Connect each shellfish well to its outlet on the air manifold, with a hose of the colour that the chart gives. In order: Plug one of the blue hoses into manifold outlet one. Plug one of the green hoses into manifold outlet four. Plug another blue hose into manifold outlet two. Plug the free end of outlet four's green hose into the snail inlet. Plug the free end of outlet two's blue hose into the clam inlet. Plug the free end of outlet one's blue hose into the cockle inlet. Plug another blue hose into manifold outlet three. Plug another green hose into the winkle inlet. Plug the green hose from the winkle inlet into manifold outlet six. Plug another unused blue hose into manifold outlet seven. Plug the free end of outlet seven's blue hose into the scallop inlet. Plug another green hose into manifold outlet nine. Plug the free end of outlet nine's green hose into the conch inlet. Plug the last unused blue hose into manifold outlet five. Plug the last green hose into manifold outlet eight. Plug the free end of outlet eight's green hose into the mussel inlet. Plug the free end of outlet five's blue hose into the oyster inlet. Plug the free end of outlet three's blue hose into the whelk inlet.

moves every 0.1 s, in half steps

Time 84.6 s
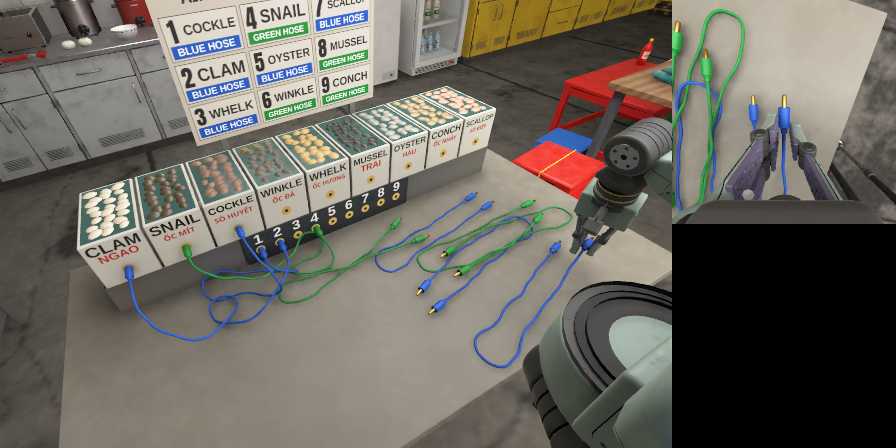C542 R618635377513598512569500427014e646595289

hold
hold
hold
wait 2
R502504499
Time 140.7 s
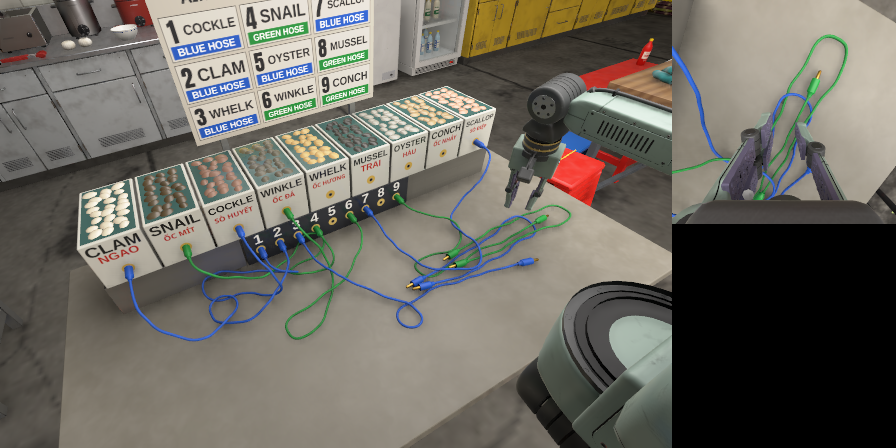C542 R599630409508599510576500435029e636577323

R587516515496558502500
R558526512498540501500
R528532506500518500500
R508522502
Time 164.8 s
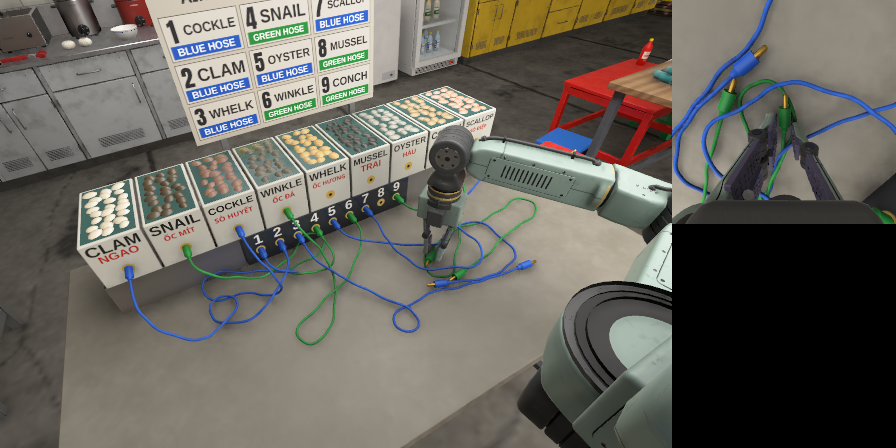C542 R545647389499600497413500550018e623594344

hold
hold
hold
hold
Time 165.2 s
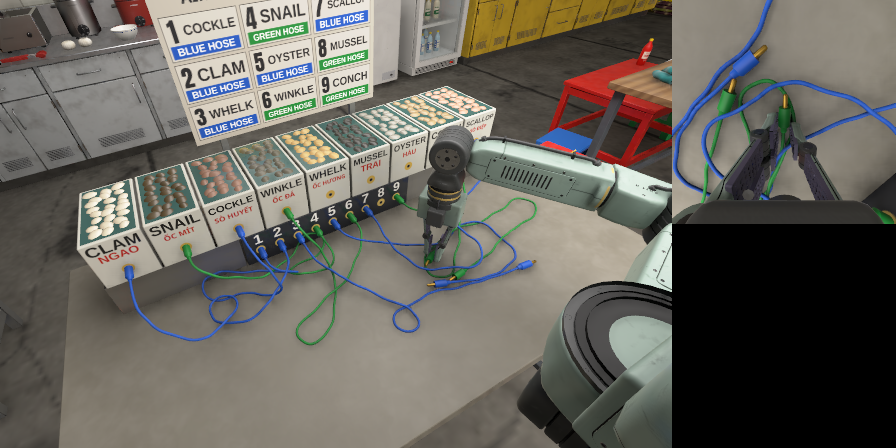C542 R545647389499600498413500550014e623594344

hold
hold
hold
R500488500e499488503
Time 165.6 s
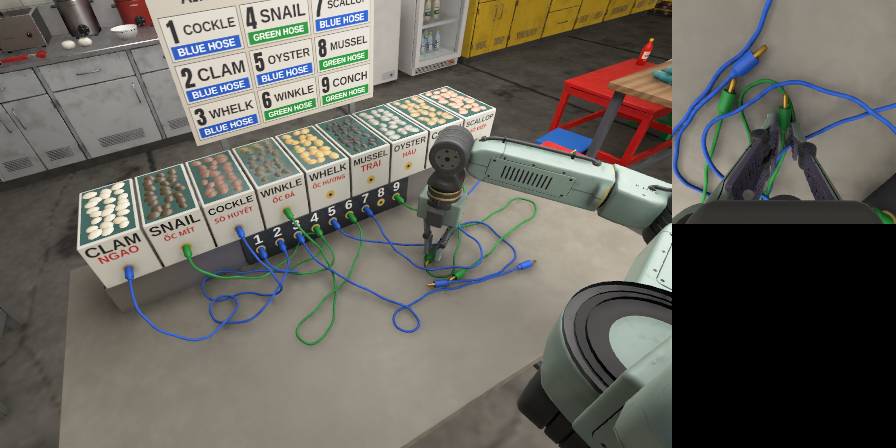C542 R545647389499600497413500550014e623594344

R500472500e499478503
R500456500e500472500
R500448500
R500456500
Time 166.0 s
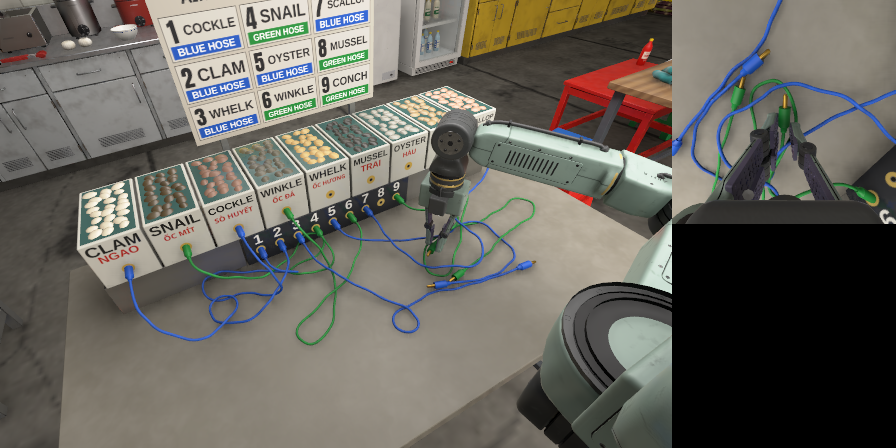C542 R545638389499600498413500550014e623589344

R500466500
R500482500
R500494500
hold
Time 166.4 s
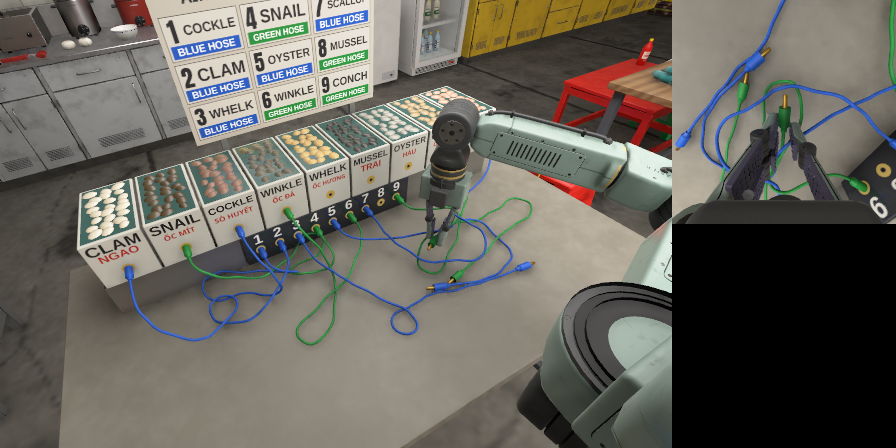C542 R545634389499600497413500550014e622587345

hold
hold
R500498500500502500500
R496492502498510501500
R491486505498524501500
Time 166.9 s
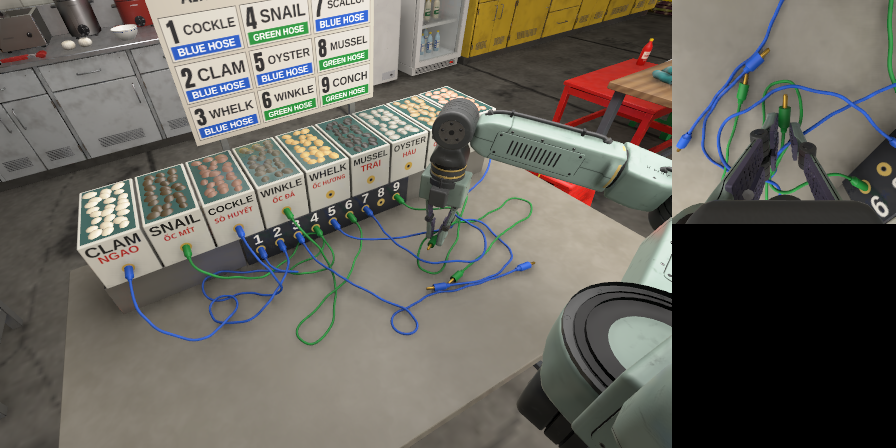C542 R545634389498600497415500552014e622587345

R487488509498542501500e491486509
R482494512496558502500e490486510
R475500513496572505500e490490510
R472504515497580506500e491494509
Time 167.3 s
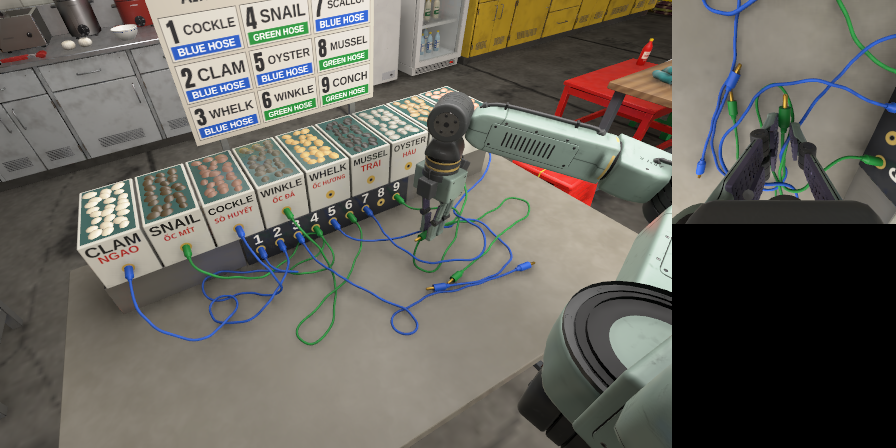C542 R541632391495600496442501581014e620585347

R474504514498580505500e494496506
R473502517501582506500e494496506
R473502517501582506500e494494506
R473502517501582506500e494490506
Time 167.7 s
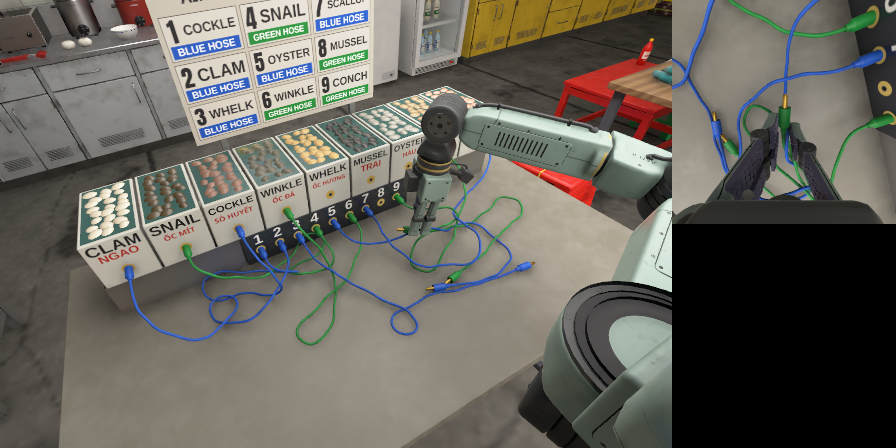C542 R535633395490599500497500600014e618583348

R473504517501582506500e494490506
R474504516502582508500e492488506
R474502516504580507500e490486507
R474502516504578507500e485484510
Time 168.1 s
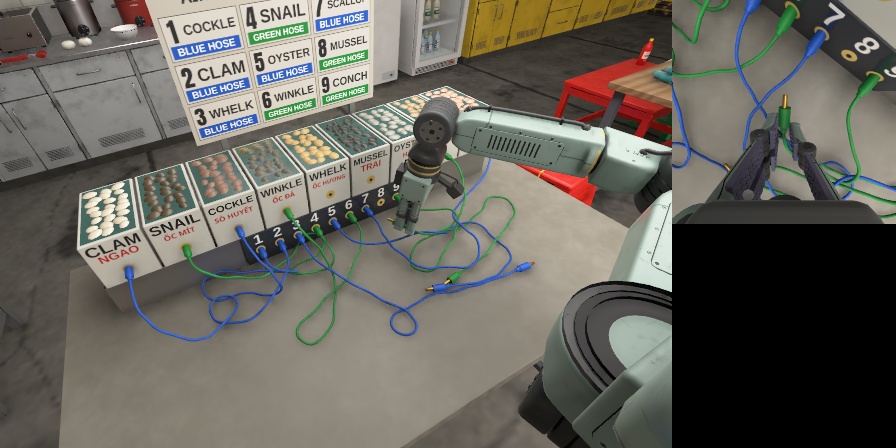C542 R530634398487599508553500585014e616581350

R478508523505570504500e482486514
R485516531504558503500e481490515
R493524547504544503500
R501532556503530501500
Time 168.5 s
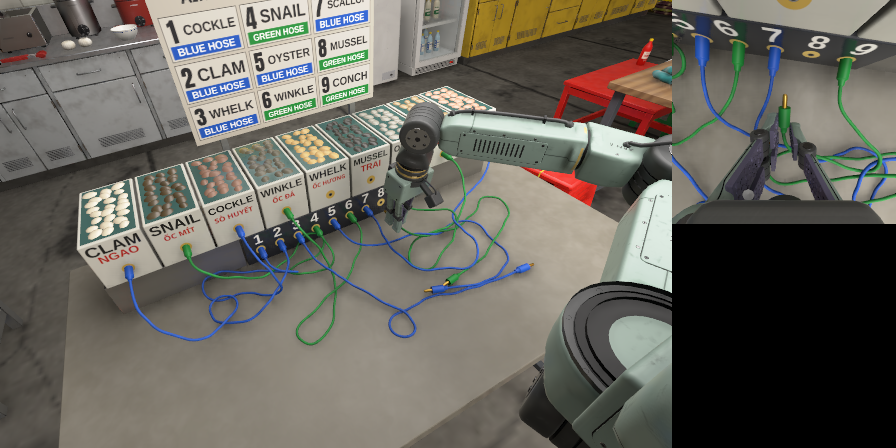C542 R526637405490598515584500555014e612579353

R505532552501516502500
R505524538
R504510520
hold
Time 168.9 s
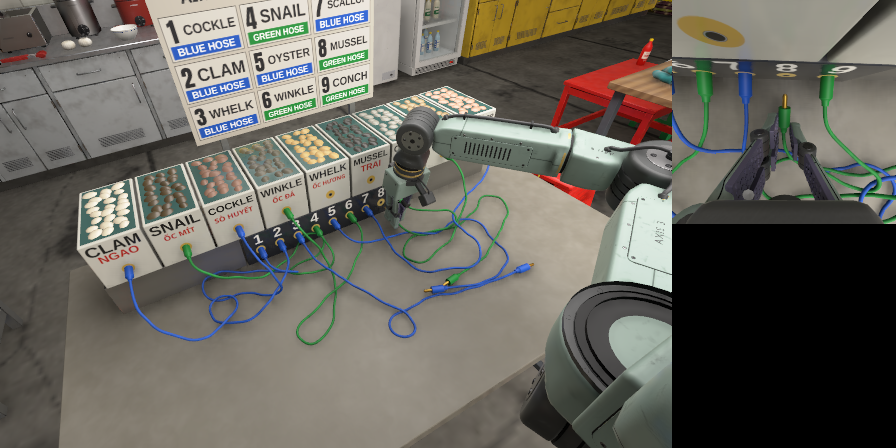C542 R527642413490598516587500549014e609583356

hold
R500500500
hold
R498500501
R493500508
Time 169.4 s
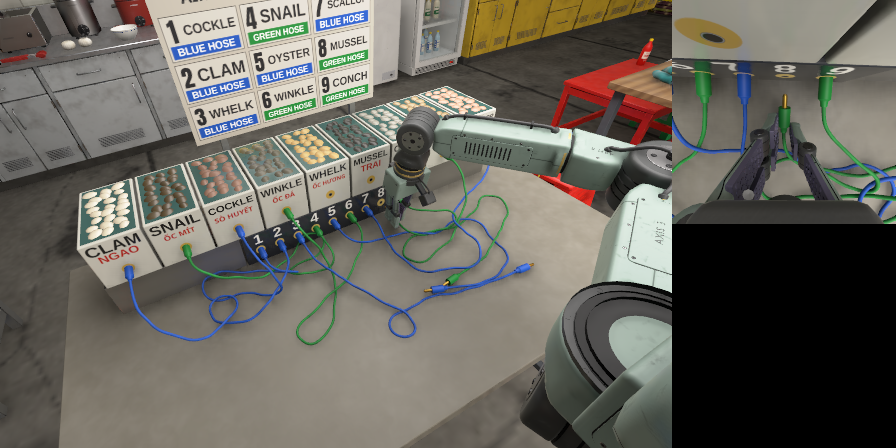C542 R527642413491598516587500549014e610583355

R489498517499502498500
R488498520
R491498516
R493500513
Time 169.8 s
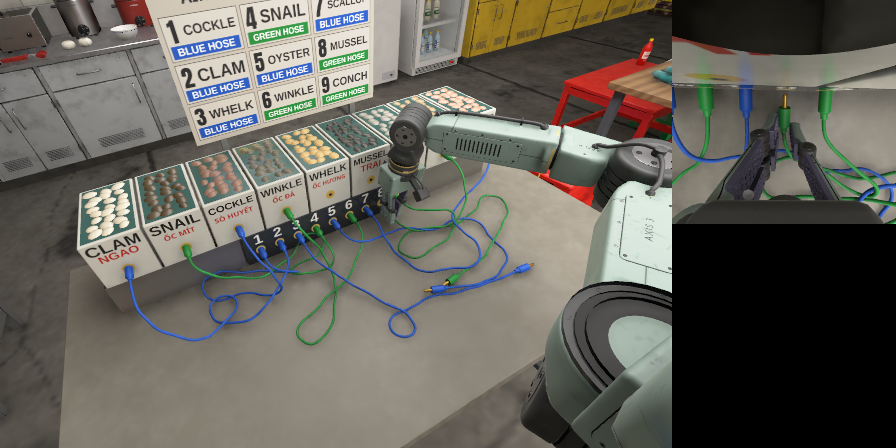C542 R525642417492598516588500548014e606583358

R495500512
R495500507
hold
hold
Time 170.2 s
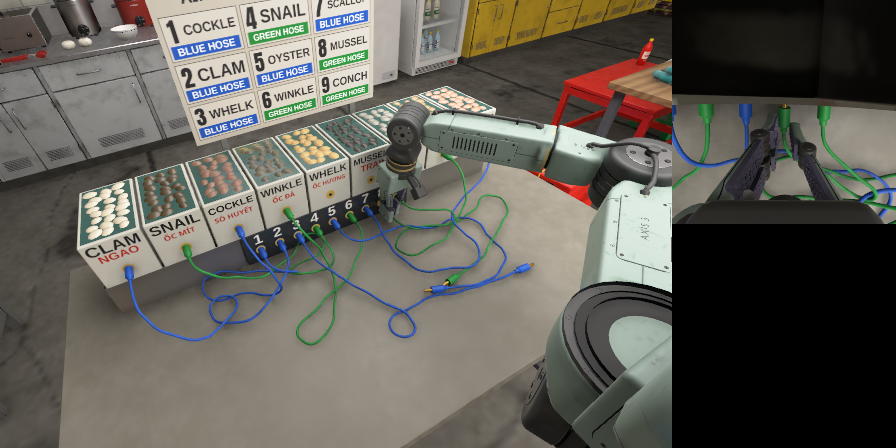C542 R524642418492598516588500548014e605583359

R497494504
R498490508
R493490513e491490505
R492492518
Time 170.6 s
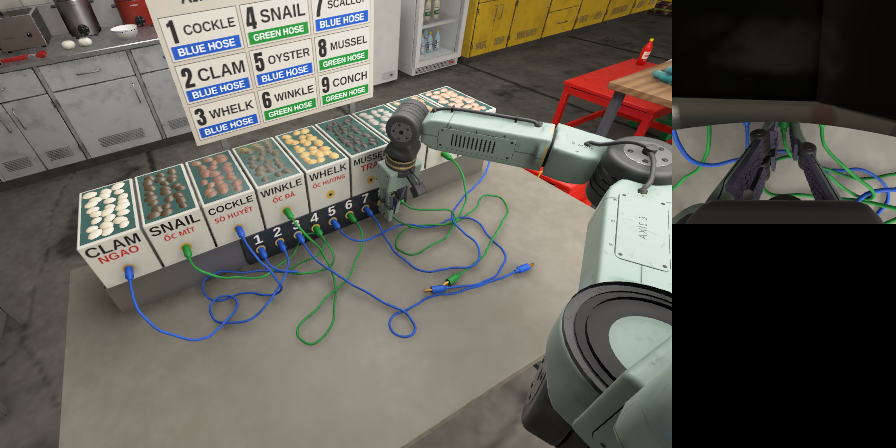C542 R524641419492599515588500548014e604582359

R489494522
R489496522
hold
R492500515
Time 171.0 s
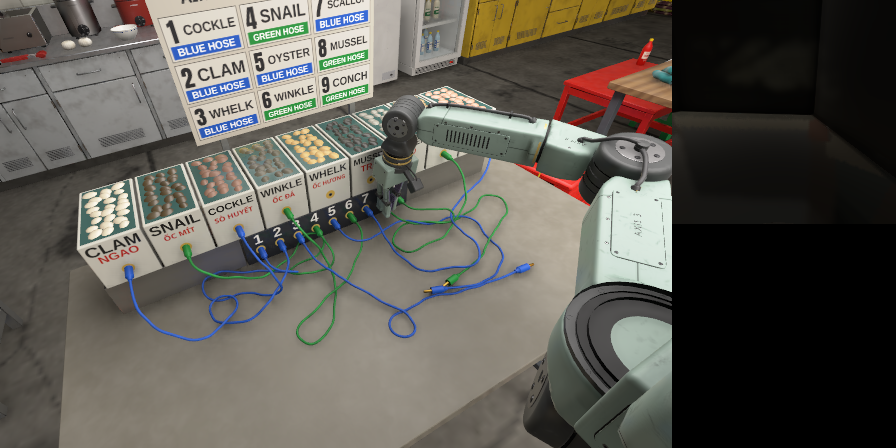C542 R523640421493599514587500548014e601582361

hold
hold
R497500504
R501500497
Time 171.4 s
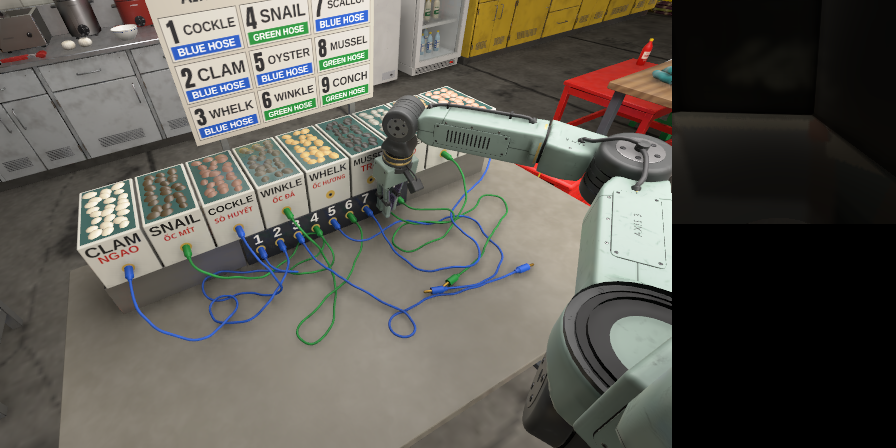C542 R523640421492599515588500548014e602582361

hold
R501500497
hold
hold
R501500497500500500515
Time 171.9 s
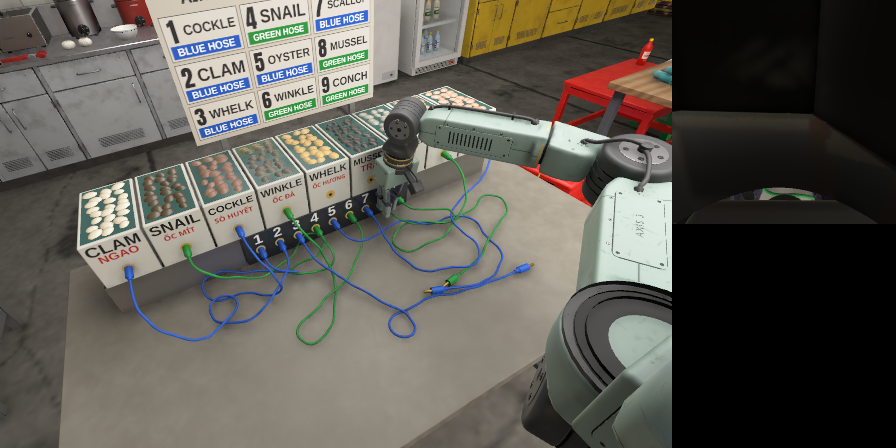C542 R523640421491598516588500548014e603582360

hold
hold
hold
hold
hold
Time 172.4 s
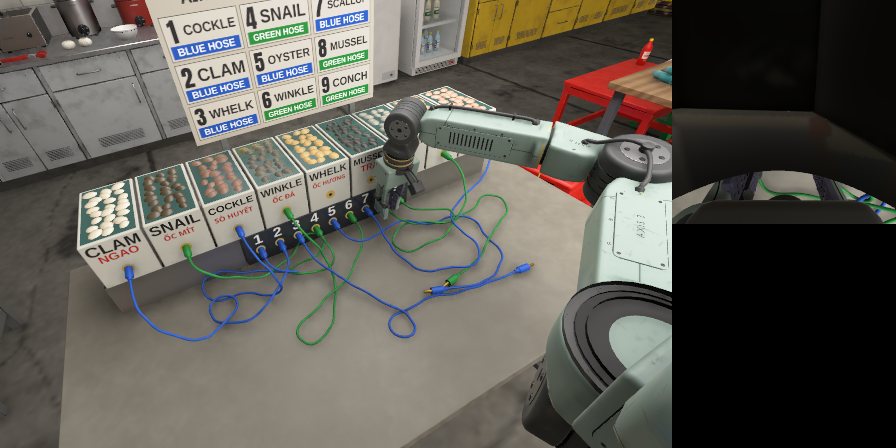C542 R523640421491598516588500548029e603582360

R503492494
R509480484
R519468467500492500500
R527460449497482499500e541476467
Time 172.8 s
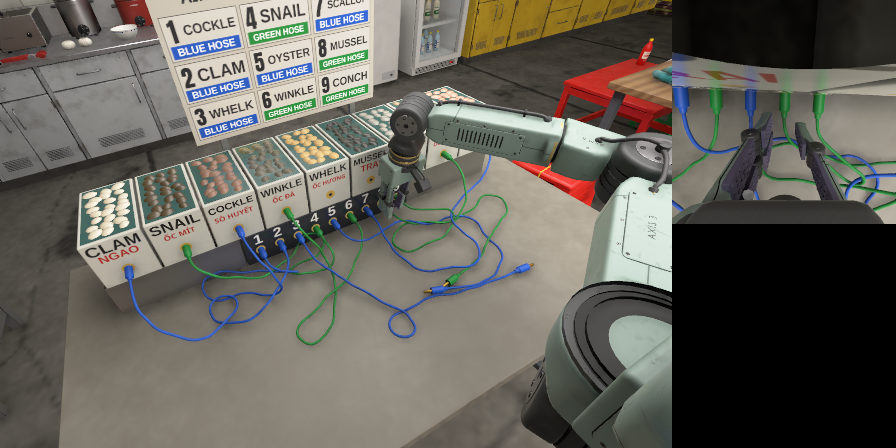C542 R526635416491598516586500552029e606580358

R539462432497460499500e553482458
R546470421496434497500e563498448
R552484415496416497500e564516446
R553494417495408496500e559524448
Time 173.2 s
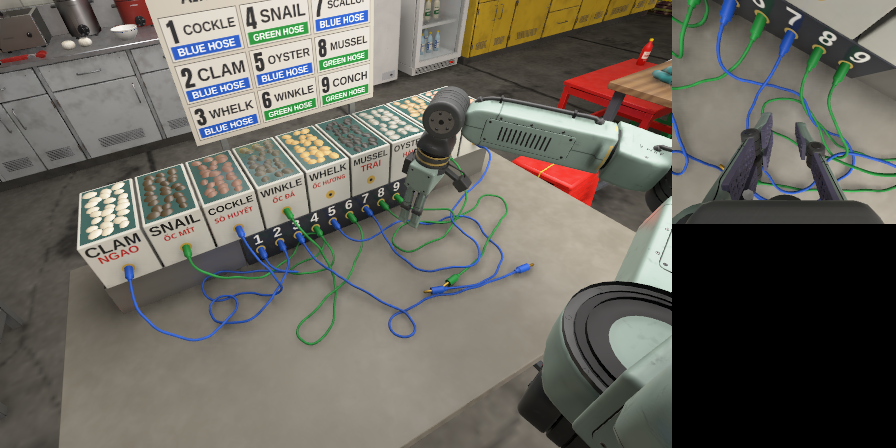C542 R536630399487599509552499585029e618579347

R551500421495408496500e548526454
R551502421495404496500e544526454
R550502424497406495500e541524453
R550502424499408494500e536524456
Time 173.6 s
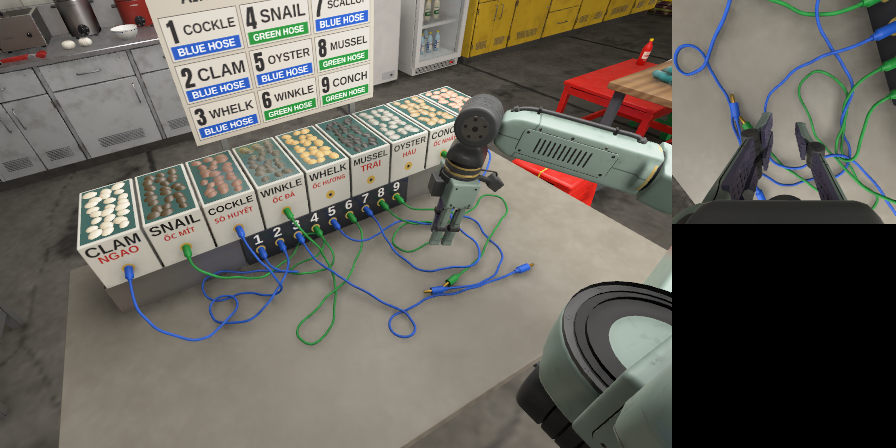C542 R546630383487599499487499599029e628584337

R547508430499414494500e532524458
R541516440498426496500e526526464
R529524457498446496500e519524472
R516530475499470498500e511522483
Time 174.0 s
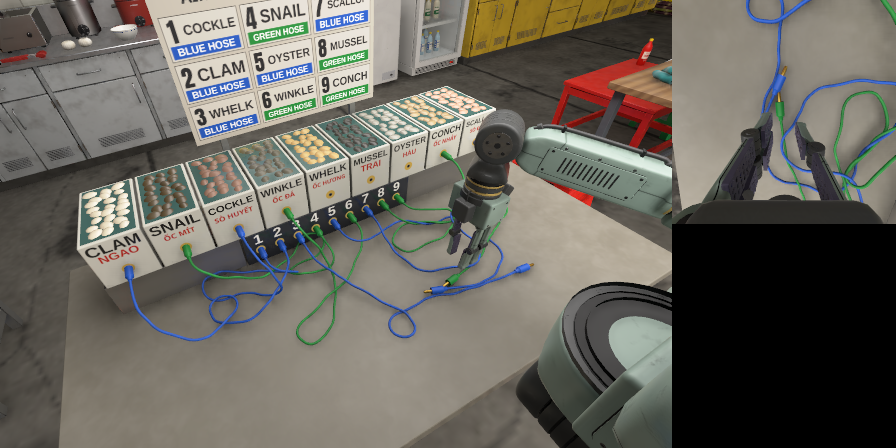C542 R554634372492600495444500583029e634590329

R504526491499488498500
R501514497
hold
hold
hold
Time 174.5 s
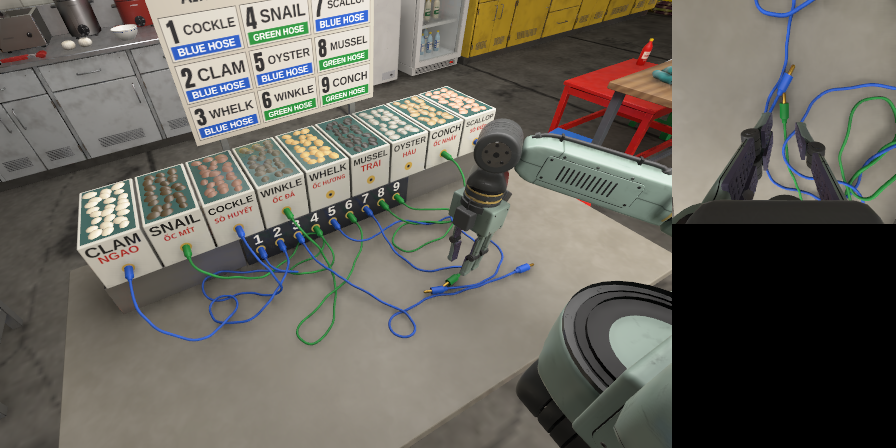C542 R554636372492600494442500581029e635592328

R498516501498498501500
R498534501499496503500
R498540501
R499538498500498500500
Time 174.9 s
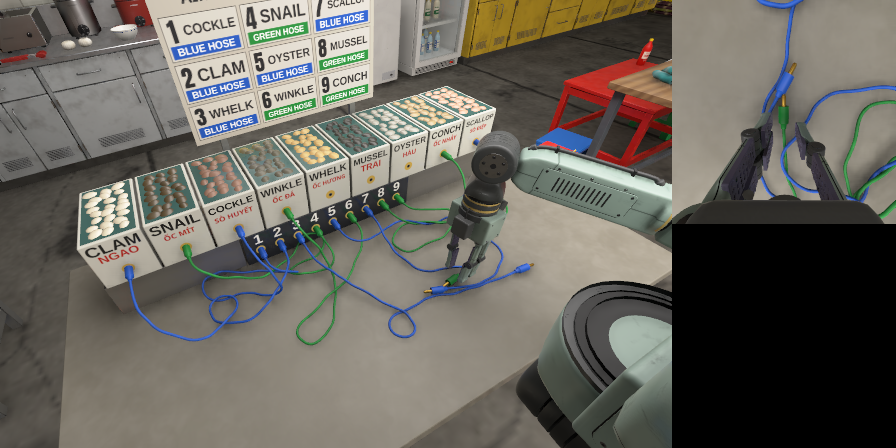C542 R554643372491599493440500580029e635596328

R499532498
R499528498
R500518500
R500506500
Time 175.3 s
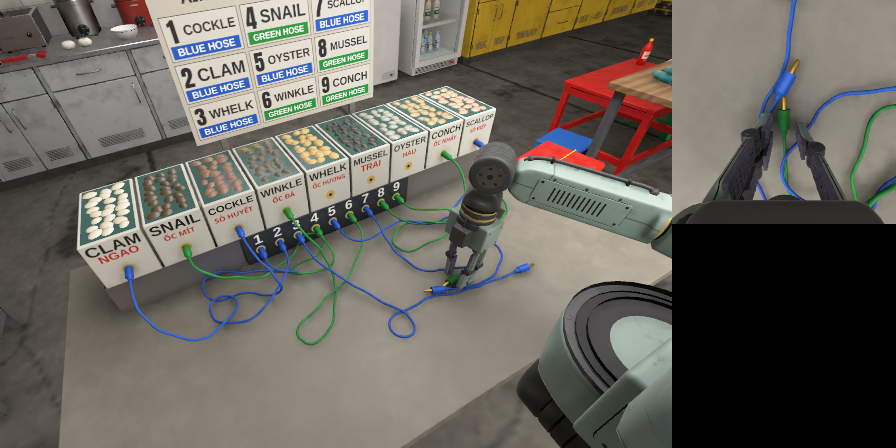C542 R554647372491599494440500580029e635599328

R500506500500500500471
hold
hold
hold
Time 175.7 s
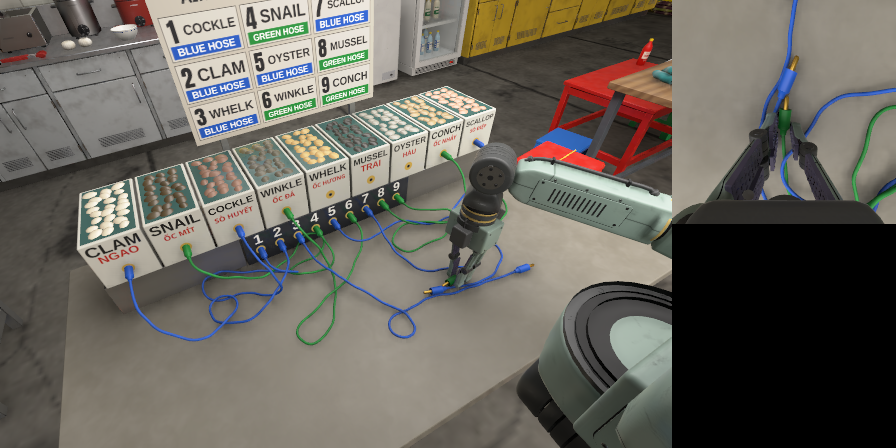C542 R554647371491599493440500580015e635599327

hold
hold
hold
hold
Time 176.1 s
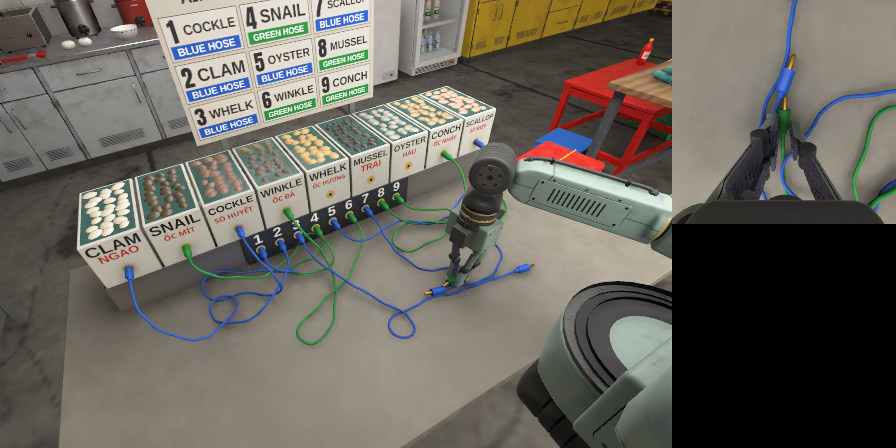C542 R554647371491599493440500580014e635599328

hold
hold
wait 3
R499490503e500486500
R499474503
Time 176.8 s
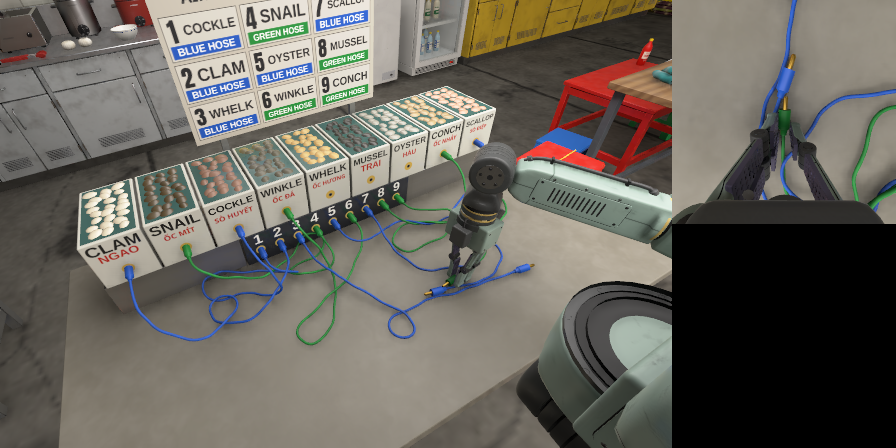C542 R554647371491599493440500580014e635598328

R500456500
R500448500
R500456500
R500470500
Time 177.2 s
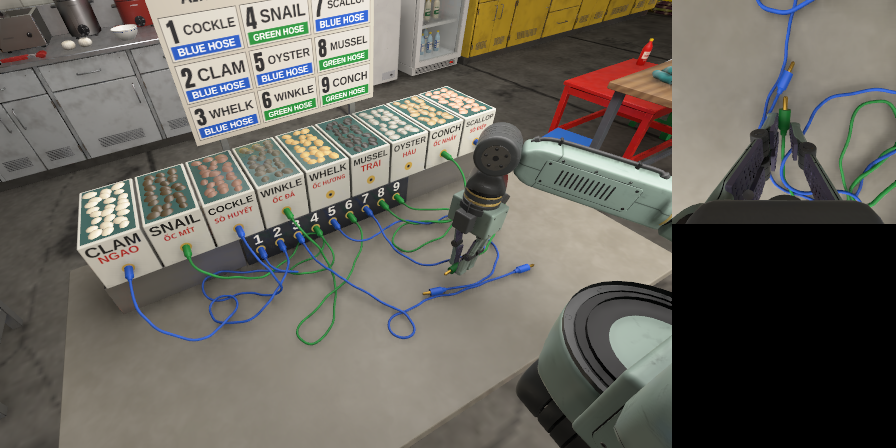C542 R554637371491599494440500580014e635593328

R500484500
hold
hold
hold
R499482503500502500500
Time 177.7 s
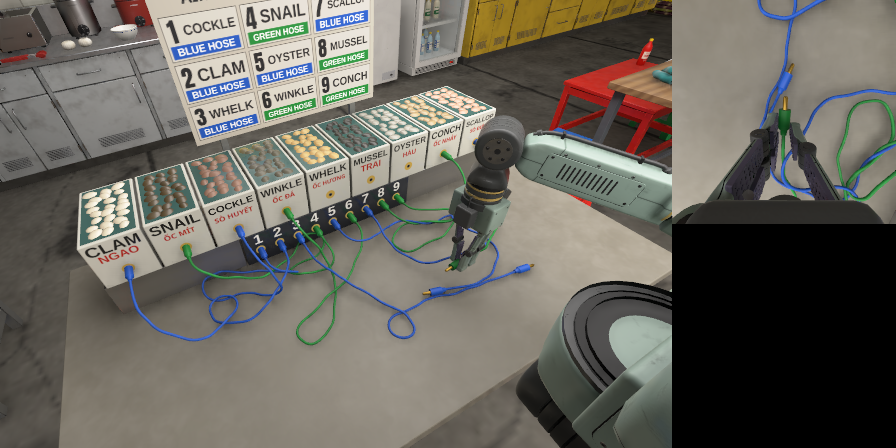C542 R554635371491599494440500580014e634592329

R495462507500510500500e497474506
R483456518500530500500e489460517
R469458530498552501500e482454526
R458468540498568501500
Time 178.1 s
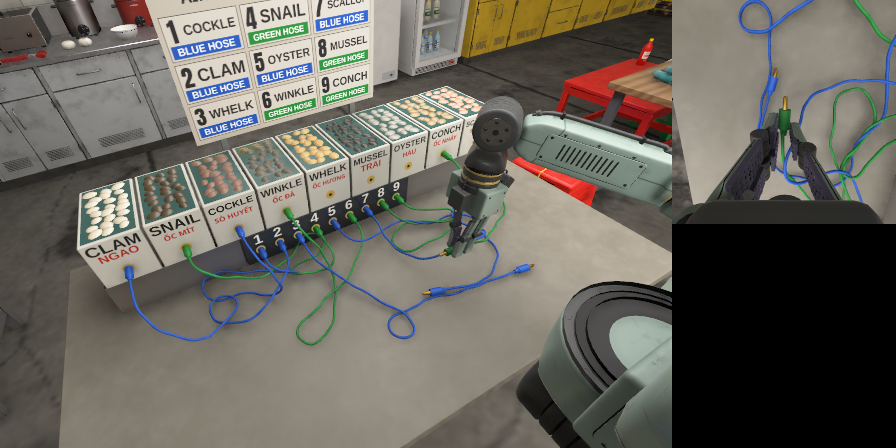C542 R550627375490599495457500590014e632585332

R454476545500578500500
R454482545501580502500e469460532
R455480547501582502500e469456530
R455480547501580502500e464454530
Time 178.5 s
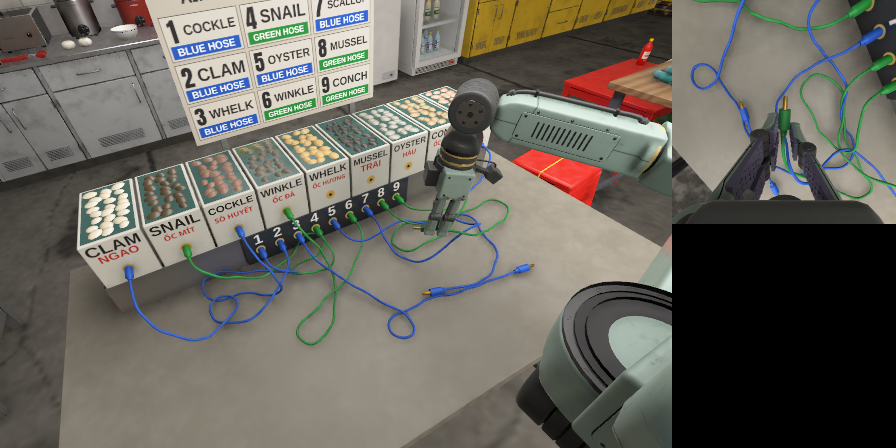C542 R541622384489599501513501599014e625576339

R453480548503580501500
R455482544503578501500
R458484545503576501500e457460530
R457488548501568502500e452462530
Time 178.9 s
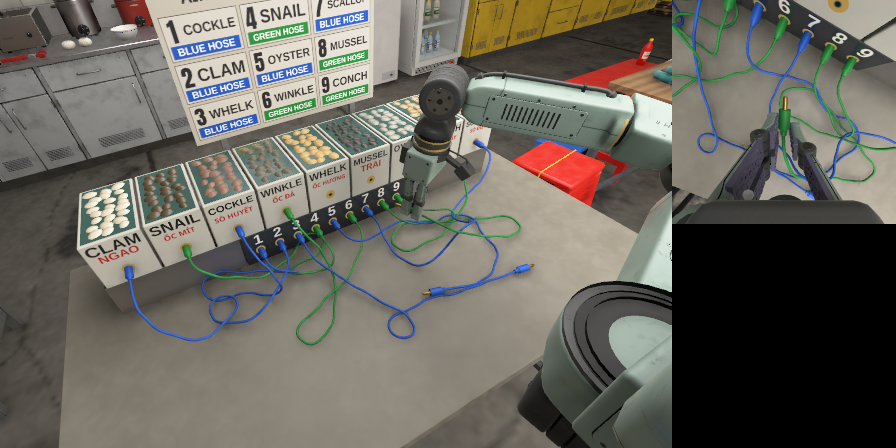C542 R531619394491599508564500577014e616567346

R457494552501558502500
R459502556503540501500
R461508559503528501500
R472512549
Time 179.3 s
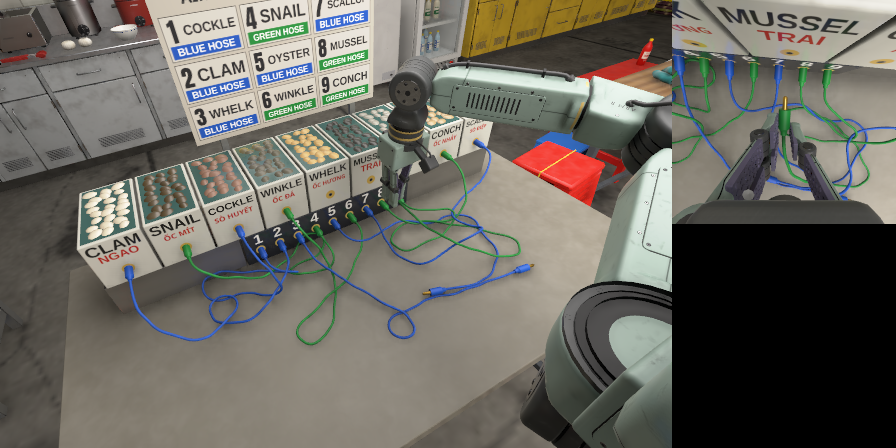C542 R523619405493599511585500552014e605564354

R481512537500504500500e472504519
R491506521
hold
hold
